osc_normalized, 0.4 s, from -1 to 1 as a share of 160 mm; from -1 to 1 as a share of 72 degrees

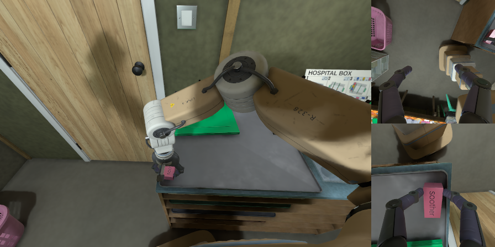R 377 -45 37, 0 0 -100, 44 90 0, 37, tips 0 -27 146, 0 26 146. L 368 351 384, 0 0 -100, 0 -100 0, 91, tips 0 54 146, 0 -53 147. Base. Head -18 46. Camera 96 -23 602, 66 -22 -72, -31 -95 0

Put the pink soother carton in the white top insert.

[0.026, -0.216, 0.184, 0.001, -0.001, -0.039, 0.66, 0.000, 0.000, 0.000, 0.000, 0.000, 0.000, 0.000, 0.000, 0.000, 0.000, 0.000, 0.000, -0.45, 0.000, 0.000, 0.000, 0.000, 0.000, 0.000, 0.000, 0.000, 0.000, 0.000, 0.000]
